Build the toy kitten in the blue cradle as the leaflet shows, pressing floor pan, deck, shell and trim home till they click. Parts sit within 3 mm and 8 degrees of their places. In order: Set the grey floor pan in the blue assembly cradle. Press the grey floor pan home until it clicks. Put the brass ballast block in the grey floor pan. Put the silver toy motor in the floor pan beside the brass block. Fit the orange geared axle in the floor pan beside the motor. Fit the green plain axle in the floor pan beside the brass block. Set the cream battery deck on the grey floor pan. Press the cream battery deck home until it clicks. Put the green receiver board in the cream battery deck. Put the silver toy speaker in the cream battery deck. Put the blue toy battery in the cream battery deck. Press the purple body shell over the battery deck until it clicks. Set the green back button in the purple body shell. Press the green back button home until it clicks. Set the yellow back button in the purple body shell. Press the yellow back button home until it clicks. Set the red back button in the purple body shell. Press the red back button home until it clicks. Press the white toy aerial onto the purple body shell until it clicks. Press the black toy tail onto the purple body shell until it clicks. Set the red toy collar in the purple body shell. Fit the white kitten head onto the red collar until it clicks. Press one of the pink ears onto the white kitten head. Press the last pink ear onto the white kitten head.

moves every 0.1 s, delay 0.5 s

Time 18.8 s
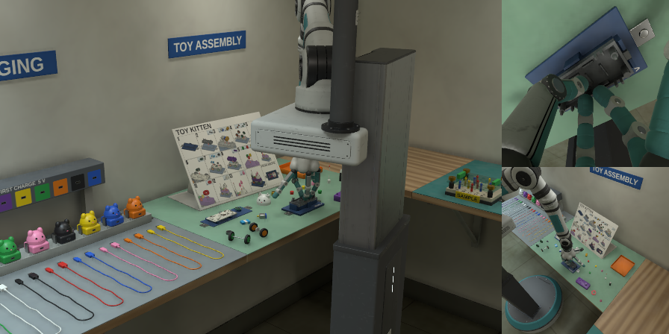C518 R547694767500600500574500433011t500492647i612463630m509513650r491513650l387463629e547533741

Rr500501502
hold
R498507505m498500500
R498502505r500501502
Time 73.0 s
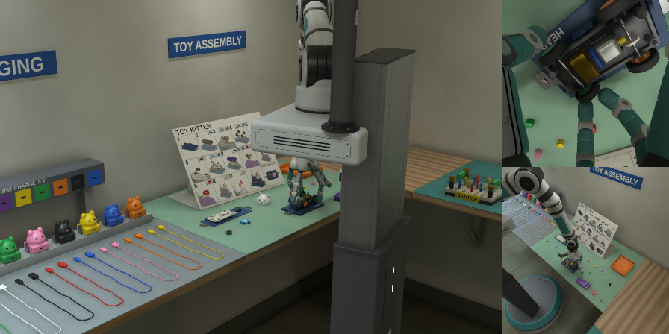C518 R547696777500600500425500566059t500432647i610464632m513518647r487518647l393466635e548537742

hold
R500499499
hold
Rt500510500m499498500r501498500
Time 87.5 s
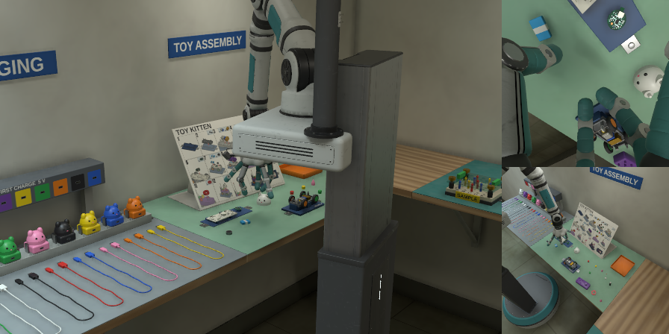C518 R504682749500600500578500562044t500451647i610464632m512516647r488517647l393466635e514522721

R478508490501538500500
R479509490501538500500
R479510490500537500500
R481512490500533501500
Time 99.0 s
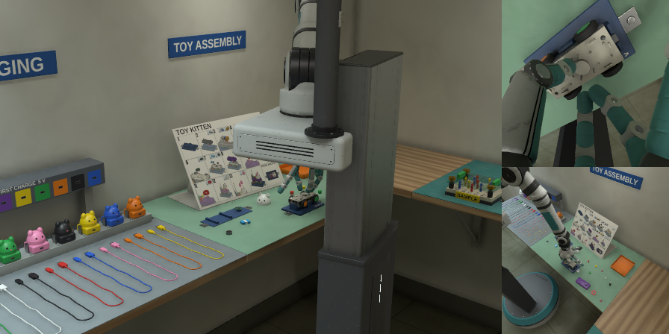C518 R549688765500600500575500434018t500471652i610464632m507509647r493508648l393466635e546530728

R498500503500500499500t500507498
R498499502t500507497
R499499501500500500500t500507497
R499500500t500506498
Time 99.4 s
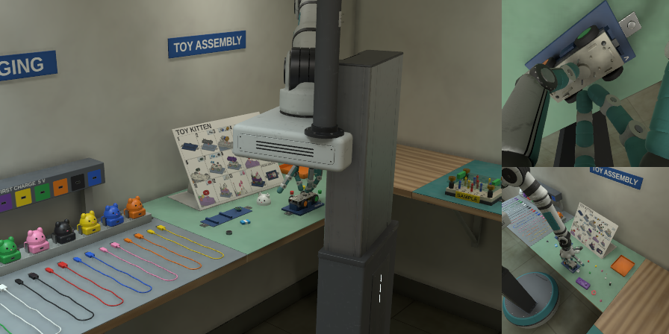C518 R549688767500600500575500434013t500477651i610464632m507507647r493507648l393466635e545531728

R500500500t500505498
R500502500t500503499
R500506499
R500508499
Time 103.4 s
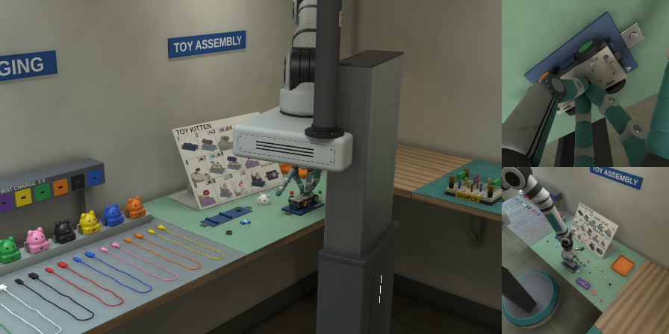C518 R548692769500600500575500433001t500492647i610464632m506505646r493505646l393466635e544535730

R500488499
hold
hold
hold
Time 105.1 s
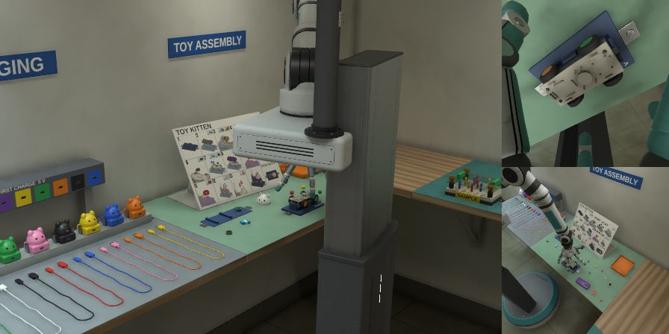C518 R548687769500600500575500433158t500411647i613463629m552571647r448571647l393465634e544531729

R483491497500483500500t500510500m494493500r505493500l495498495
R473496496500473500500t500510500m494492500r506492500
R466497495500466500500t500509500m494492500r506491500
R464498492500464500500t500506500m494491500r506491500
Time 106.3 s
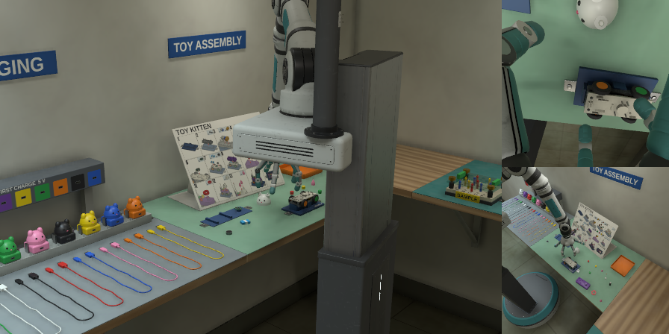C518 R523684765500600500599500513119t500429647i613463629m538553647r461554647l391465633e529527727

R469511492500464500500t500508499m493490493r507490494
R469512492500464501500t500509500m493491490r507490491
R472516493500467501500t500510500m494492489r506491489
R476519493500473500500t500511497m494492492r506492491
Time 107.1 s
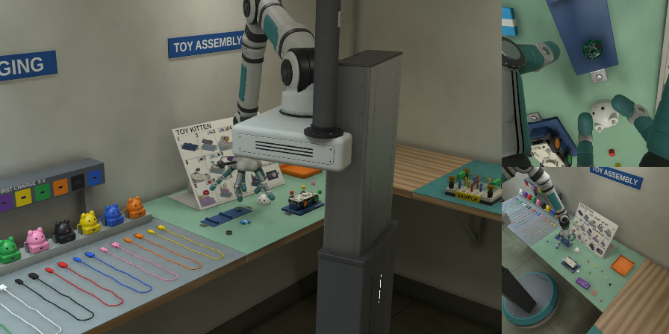C518 R495691759500600500534500594067t500449647i613463629m521529639r478530640l391465633e509533725

Rt500505499m499499499r502498499
Rt500499502i497501503m498497498r503496498l498499498
Rt500497500i501500500m500499500r500499500l496499496
Rt500501497
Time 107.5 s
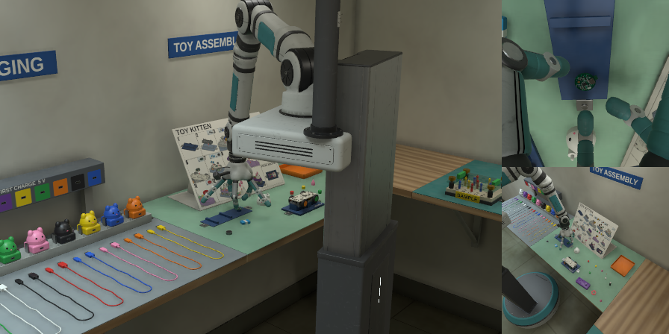C518 R489699758500600500514500599047t500464638i613463629m517524633r483523633l391465633e504540725

R501500499t500505498i501500499m500500501r499501501
R501503499500499500500t500504498m498497500r502498500
R501509499501497500500t500506500m497496500r503496500
R500512499501496500500t500505500m497496500r503496500
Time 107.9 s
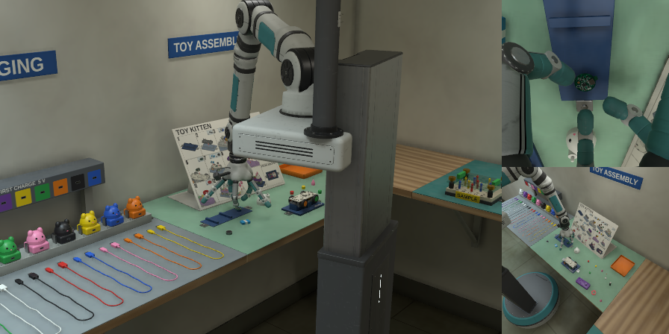C518 R490699758500600500514500599039t500469635i612463630m515521632r485520632l391465633e504540726

R500513499500497500500t500505500m497496500r503496500
R500509500500498500500t500505500m497496500r503496500
Rt500504500m497496500r503496500
R501500499t500505500m497496500r503496500
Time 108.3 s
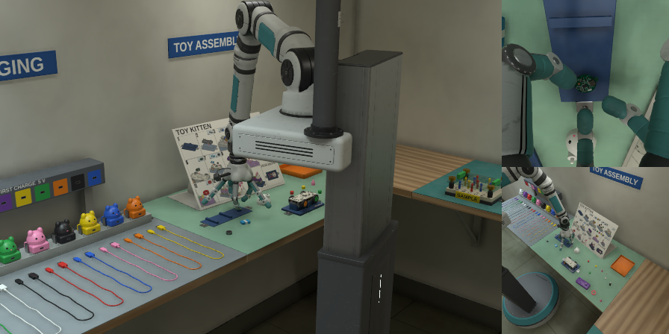C518 R490700758500600500513500599035t500473633i611464631m515520633r485520633l391465633e504541726

Rt500505500m497496500r503496500
Rt500500499m499499499r501500499
Rt500502498i501500499m498498498r501498498l497499498
Rt500503497i498501502m498498497r502497497l501500501
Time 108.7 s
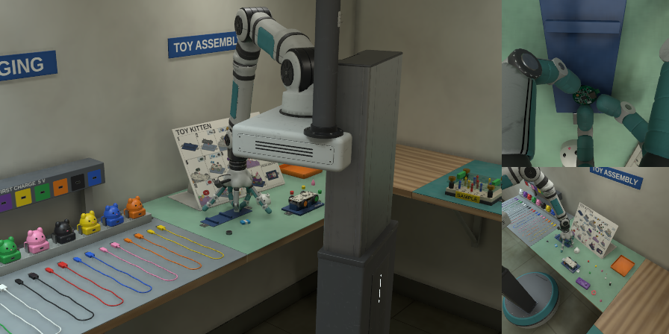C518 R489705758500600500509500600023t500479633i610464632m511515633r489515633l391465633e503546727

R500495499i496501504l504501503
R501487499i495501504r502498498l506502505
R511478501500503500500i495501504l506502505
R526472504500507500500i496501503l506502505
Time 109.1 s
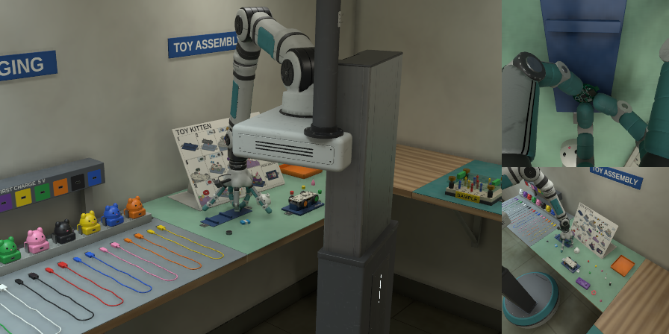C518 R490705758500600500509500600018t500481633i610464632m510513633r490513633l391465633e503546727

R542472506500510500500
R553474507500512500500m499497498l501500501
R557480510500513500500i498501501
R558486516500512500500
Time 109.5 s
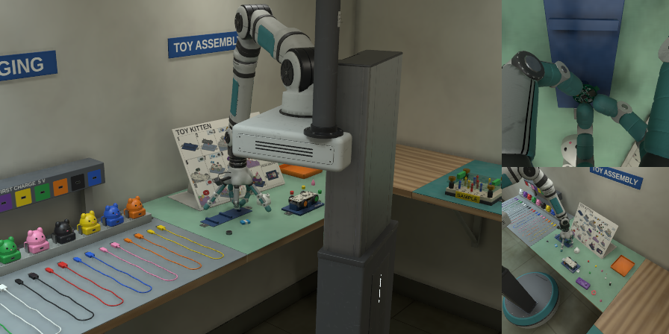C518 R490702758500600500509500600018t500482632i606466636m509513632r490513632l394466636e503544727

R559493516499513499500i497501502
R561499512499514499500i496502503
R558502508500514500500
R552502509501512500500
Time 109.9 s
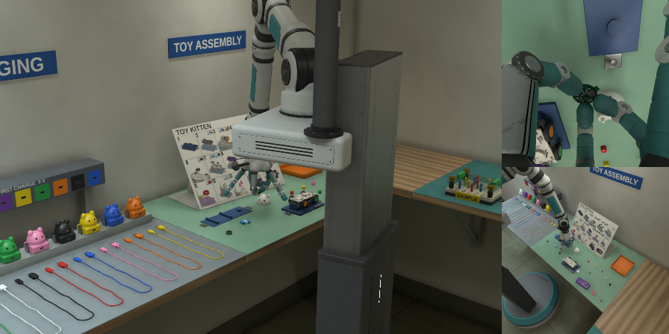C518 R509690761500600500525500597018t500482632i602467638m509513632r490513632l399467639e515533727

R536505507501508499500
R517511503500504499500
R504511500i500499499
hold
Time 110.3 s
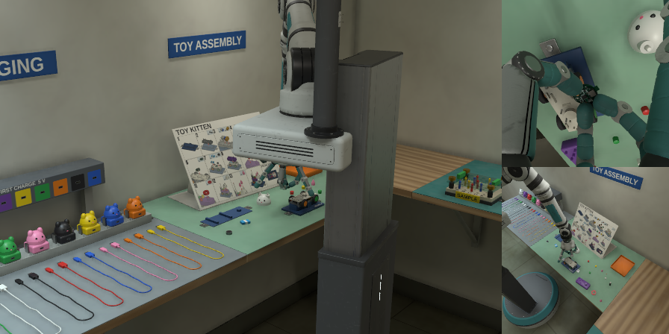C518 R535688766500600499544501590018t500482632i598468641m509513632r490513632l399467639e534531729

hold
Ri497501501
hold
R500500499500501500500
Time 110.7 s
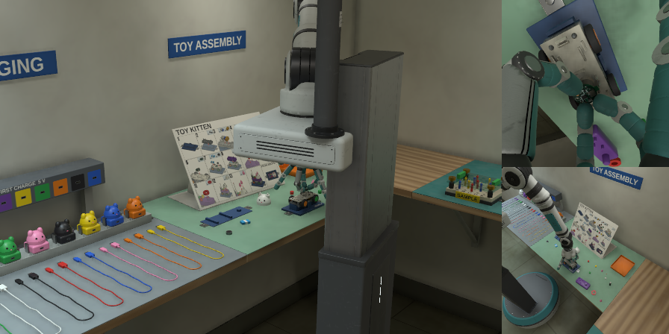C518 R548692769500600500553501585018t500482632i596469642m509513632r490513632l399467639e545535730

R500501500500502500500
R500503500500502500500
R500506500
R500505499
hold
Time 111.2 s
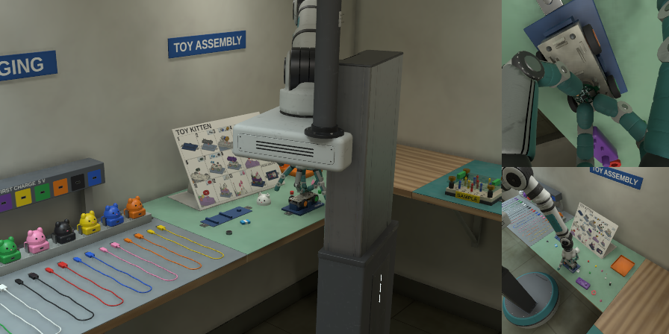C518 R548692769500600500553500585018t500482632i594469642m509513632r490513632l399467639e544535730

hold
Rm500497499
Rt500501499m500498499r501499499
Rt500499500m500499500r500499500l499500500
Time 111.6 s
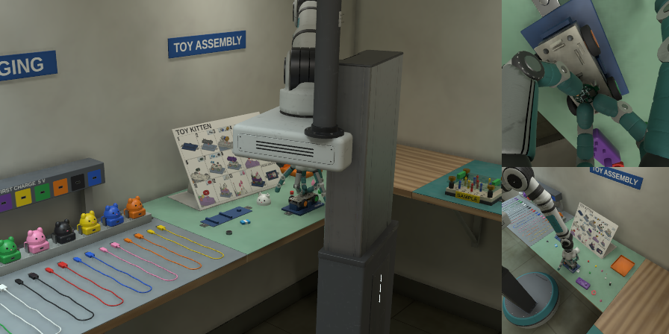C518 R548694769500600499555501584018t500482632i593469642m509513632r490513632l399467639e545537731

Rm500501500r499500500
R500500499t500499500m501501500r499501500
Rt500498500r499502500
Rt500498500m502502500r498502500l501500501
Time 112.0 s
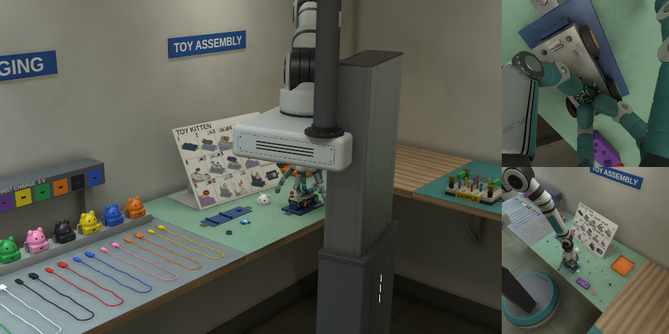C518 R548695769500600500555500584018t500482632i593469642m509513632r490513632l399467639e545538731

Rt500497500m502503500r498503500
Rt500499500i504499498m502503500r498503500l498499499
Ri509497495l494498496
Ri511496493m501501500
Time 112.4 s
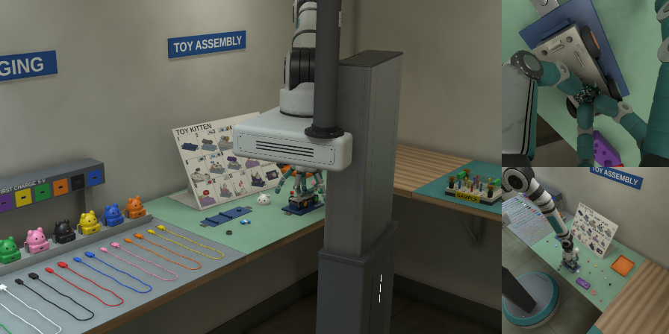C518 R548695769500600499555501584020t500481632i593469642m510514632r490513632l398467639e545538731

R500497499i511496492l495498496
R500494499i510497492l493498494
R500493499i508498494l494498495
R500493499
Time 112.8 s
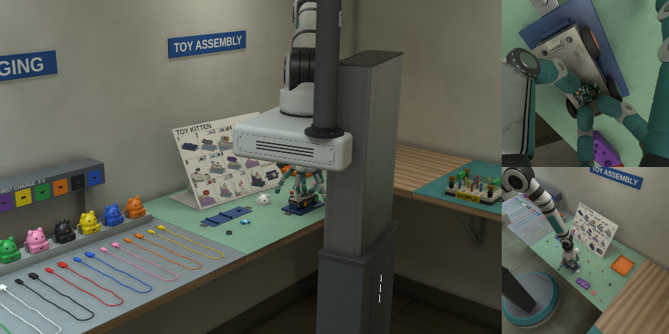C518 R548695769500600499555501584026t500478632i595469642m512517632r488516632l398467638e545538731

R500494499i503499498l497499497
hold
R500499499l499500499
hold
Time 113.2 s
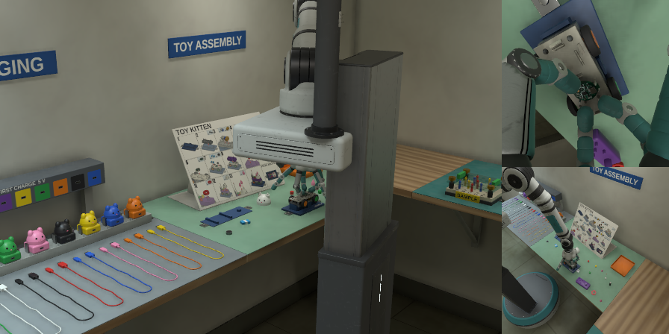C518 R548694769500600499555501584027t500478632i608465633m512517632r487517632l390464632e545537731

Rt500499500i501500499
R498496497t500496500m503503500r498503500
R495491495
R486490488i502499498r498503500
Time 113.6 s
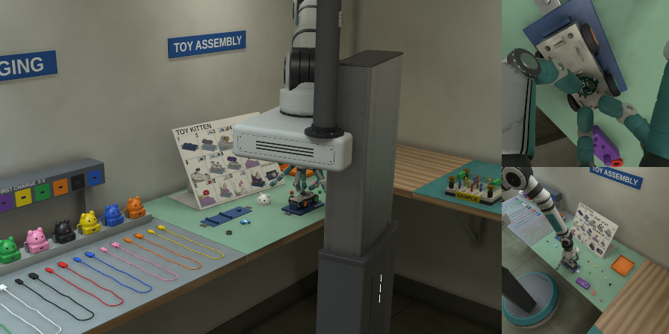C518 R548692769500600500555500584027t500478632i612464630m512517632r487517632l387463629e544535730

R474493479501499500500
R463496470501497500500m500501500
R457497466500495500500i501500499
R454498464500494500500
R454497463500494500500
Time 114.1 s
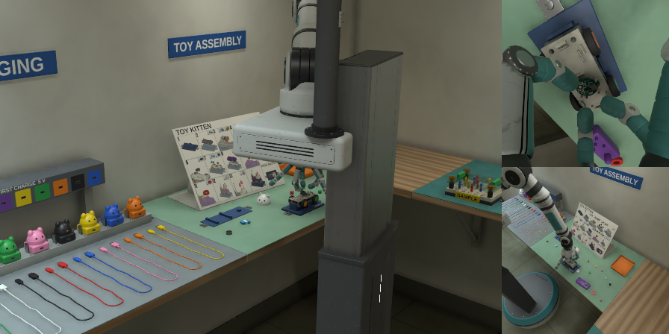C518 R546690768500600500555500584033t500475632i611464631m515520632r486519632l387463629e544534730

R454498462500494500500
R455499462500493501500
R455501462499493501500
R455502462499493500500
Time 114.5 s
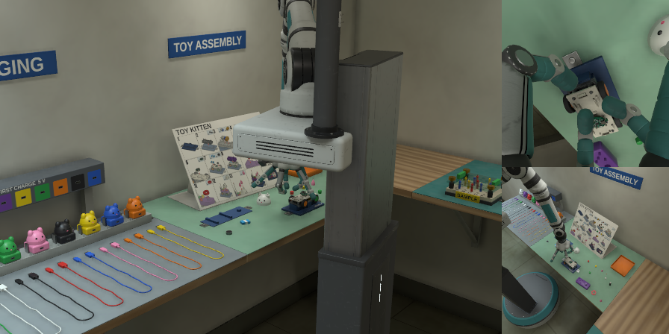C518 R530689755500600500550500587035t500474632i613463629m515521632r485520633l387463629e533528727

R455502462500493500500
R454503463500493500500
R454503464500493500500
R454501464500493500500
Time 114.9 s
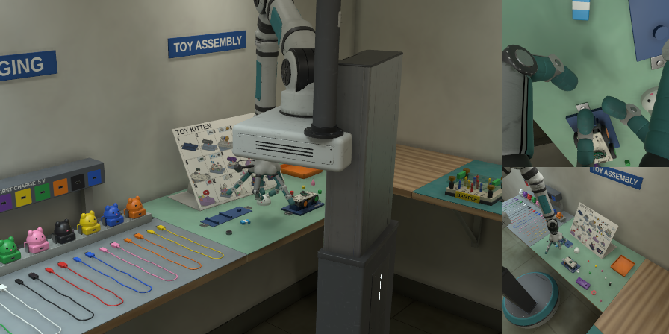C518 R509688740500600500541500591035t500474632i612464630m515521632r485521633l387463629e517525723

R457500466500494500500
R462499469500495500500
R473501478500496500500
R485506488
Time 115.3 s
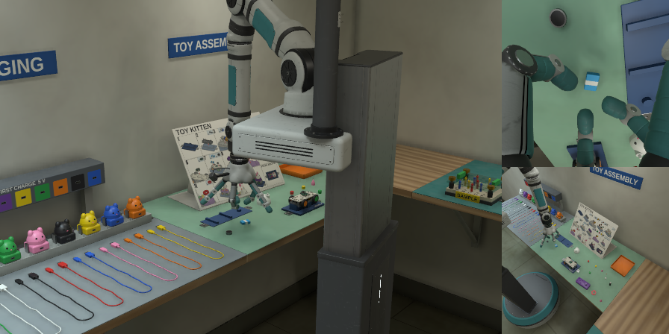C518 R489690724500600500531500595035t500474632i612464630m515521632r485521633l387463629e498526715

R494507495500499500500
R498503499
hold
hold
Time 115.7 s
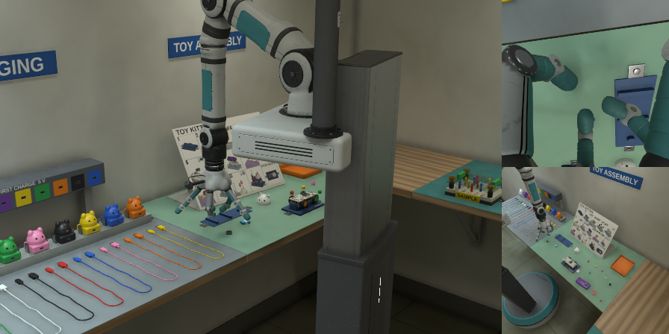C518 R471690710500600500523500597035t500474632i612464630m515521632r485521633l387463629e481526703

hold
hold
hold
R502499501
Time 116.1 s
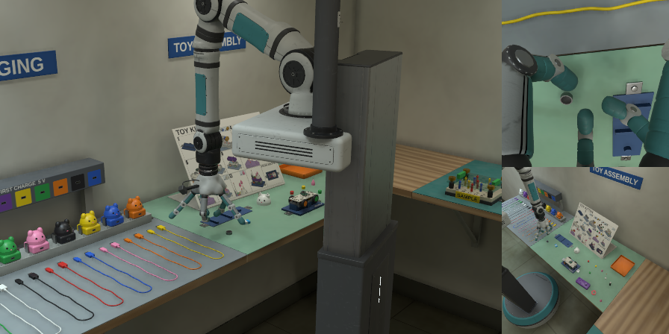C518 R468693707500600500522500598035t500474632i612464630m515521632r485521633l387463629e477529700

hold
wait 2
B498497500
B493489500
B487479500
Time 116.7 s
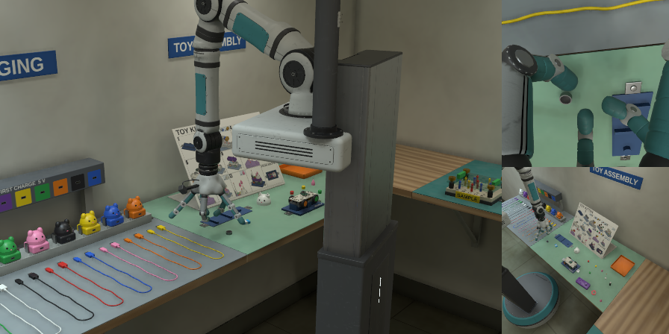C518 R468693708500600500522500598035t500474632i612464630m515521632r485521633l387463629e477529700

B480469500
B475461500
B472456499
B471454499
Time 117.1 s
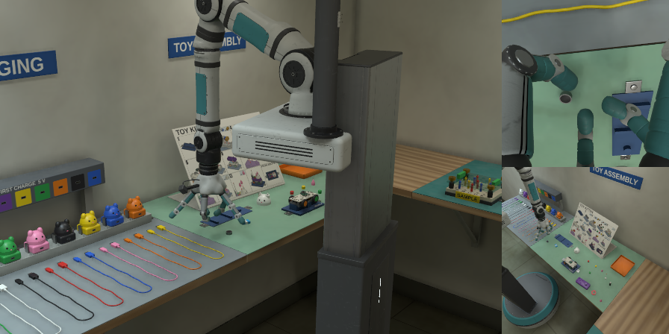C518 R469693708500600500522500598035t500474632i612464630m515521632r485521633l387463629e478529701

B472456500
R500500500 B474459500
B478465500
B483473500
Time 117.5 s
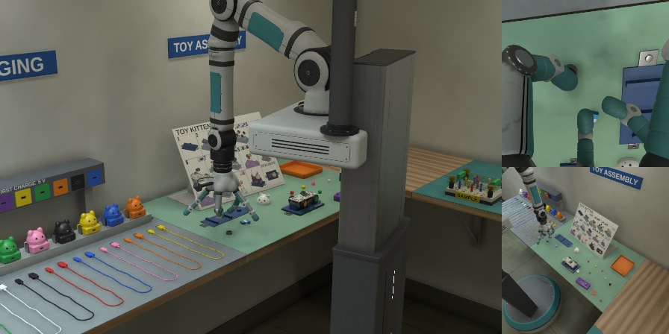C518 R481693715500600500522500598035t500474632i612464630m515521632r485521633l387463629e491529708

B489483500
B496493500
hold
hold
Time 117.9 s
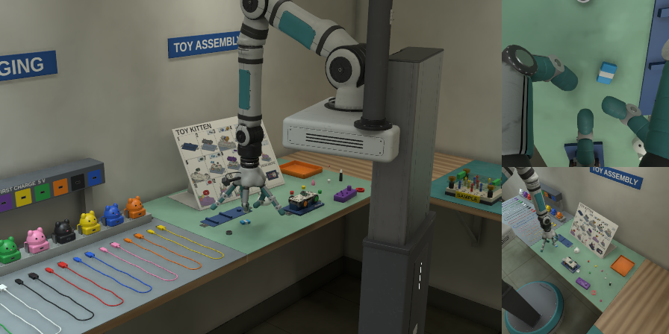C518 R502693727500600500522500598035t500474632i612464630m515521632r485521633l387463629e510529719

hold
hold
hold
R499493498
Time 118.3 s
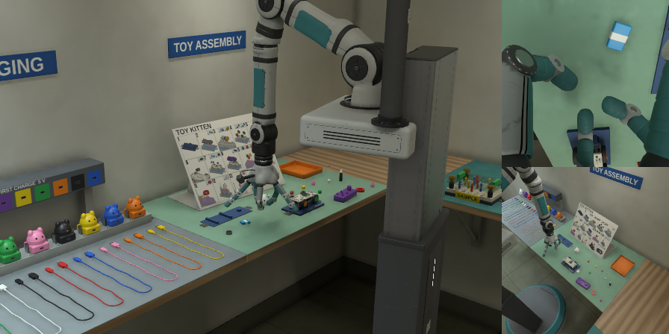C518 R511693732500600500522500598035t500474632i612464630m515521632r485521633l387463629e519529724

R494488494
R482491484500498500500
R470498474500496500500
R460505469500494500500
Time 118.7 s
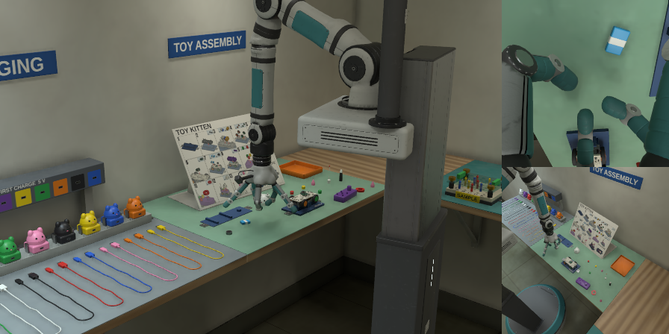C518 R510693731500600500522500598035t500474632i612464630m515521632r485521633l387463629e518529724

R456511468500493500500
R462516469500494500500
R471520473500496501500
R484520484500498501500
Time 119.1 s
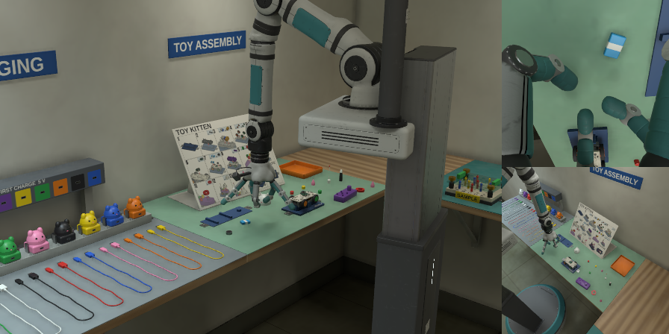C518 R506690728500600500521500598035t500474632i612464630m515521632r485521633l387463629e517526720

R495516495
R501509500
hold
hold
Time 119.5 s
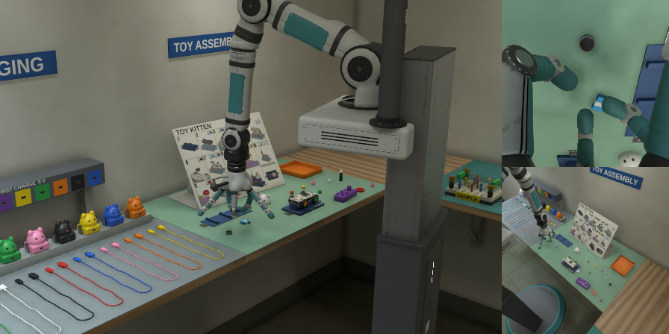C518 R488694715501600500512500599035t500474632i612464630m515521632r485521633l387463629e505531707

hold
R501505500t500503500m498497500r502497500
R501511499500499500500t500505500m497496500r503496500
R501513499r503496500
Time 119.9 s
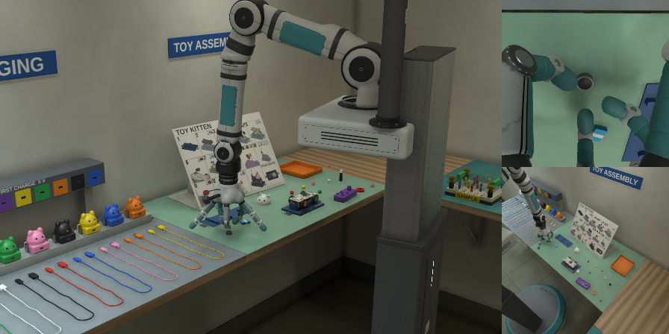C518 R483701711500600500510500599035t500474632i612464630m515521632r485521633l387463629e501538704

R500512499t500504500m497496500r503496500
R500507500t500504500m497496500r503496500
Rt500504500m497496500r503496500
Rt500504500m497496500r503496500
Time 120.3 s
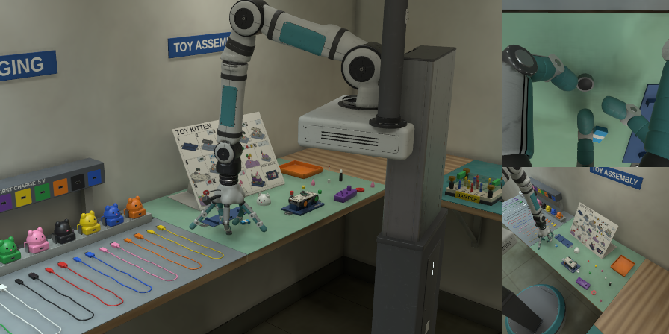C518 R483702711500600500510500599034t500475632i612464630m515520632r485520633l387463629e501539704

Rt500504500m497496500r503496500
Rt500500499m500499499r501499499
Rt500501498i499500501m499499498r501499498l504501503
Ri497501502l505502505
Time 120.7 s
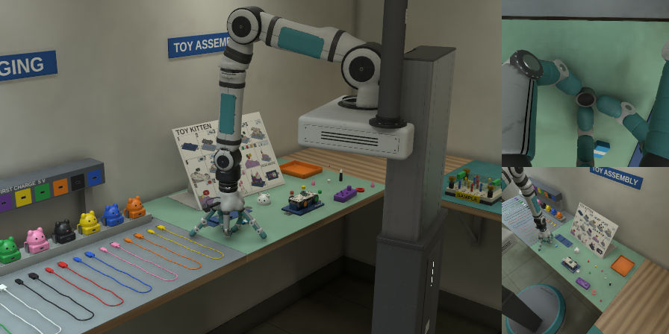C518 R483708710501600500509500600022t500481632i612464630m511516633r489515633l387463629e499544704

Ri496501503l506502505
Rl506502505
Ri494502505l503501503
R501495501l504501503
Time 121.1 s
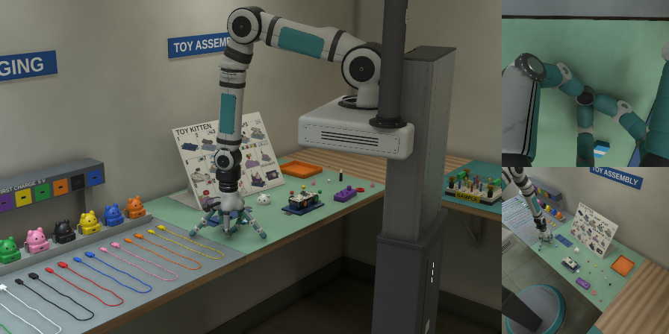C518 R483707710500600500509500600017t500483633i612464630m510513633r491513633l387463629e499544704

R501489501
R507481506500499500500l502500501
R516474516500497500500l502501501
R525472528500495500500
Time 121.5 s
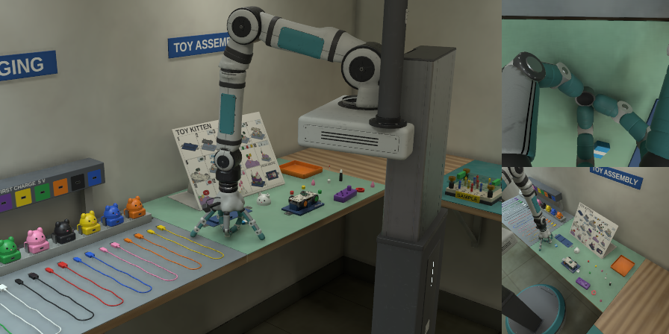C518 R483707710500600500509500600017t500483632i608465633m509513632r491513632l393465634e499544704

R534475536500493500500
R541480538500492500500
R546485536500491500500
R548488535500489500500
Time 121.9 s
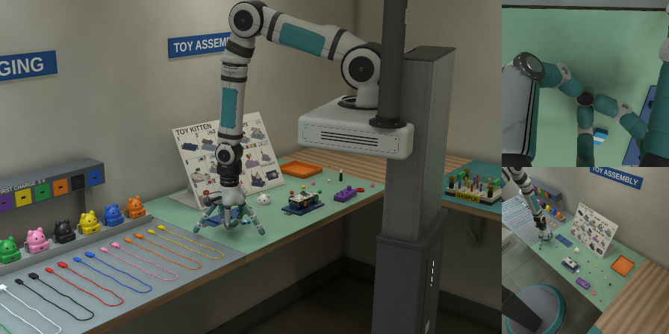C518 R485702712500600500508500600017t500483632i603467637m509513632r491513632l397466637e501540704

R548489535500487500500
R547489536499486500500
R546490538499486500500
R544493541499486500500
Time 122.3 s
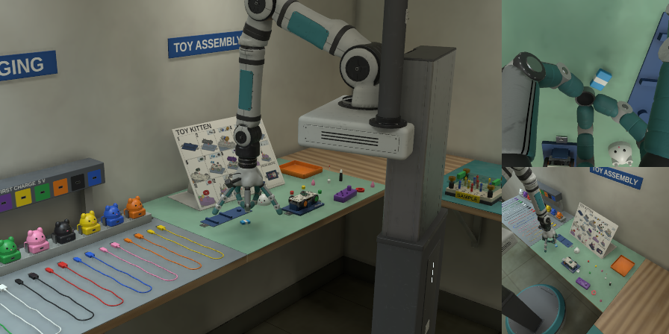C518 R500692727500600500497500600017t500483632i603467638m509513632r491513632l398467638e512529716

R543497543500487500500
R541500545500488500500
R539501545500489500500
R536501543500490500500
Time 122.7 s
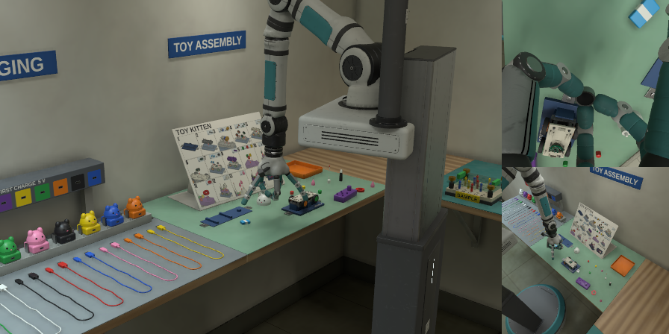C518 R521687742500600500478500598017t500483632i603467638m509513632r491513632l398467638e528524730

R534500538501491499500
R525502526501494499500
R512508512
R503510503501499500500
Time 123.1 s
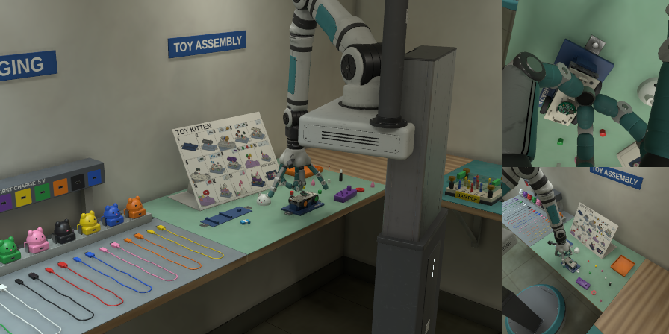C518 R540687760500600500460500592017t500483632i603467638m509513632r491513632l398467638e546524741

hold
hold
R501499499
hold
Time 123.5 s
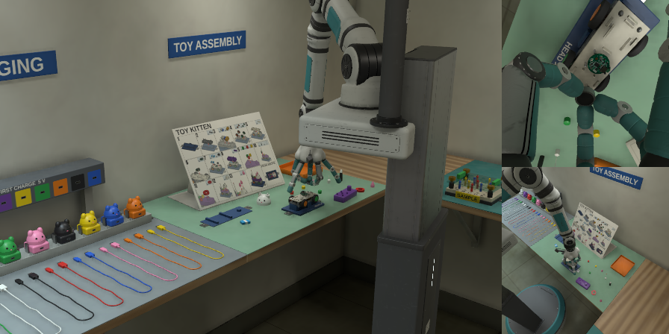C518 R552688774500600500450500587017t500483632i603467638m509513632r491513632l398467638e559526747

hold
R500499499
hold
hold
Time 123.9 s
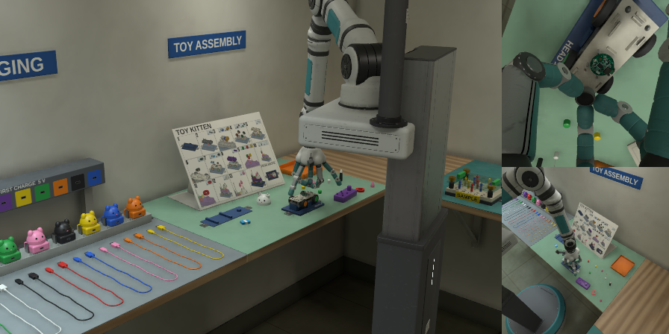C518 R553690774500600500450500586017t500483632i603467638m509513632r491513632l398467638e559529749

hold
hold
R500499498
hold
hold
R500499499
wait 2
R500500498
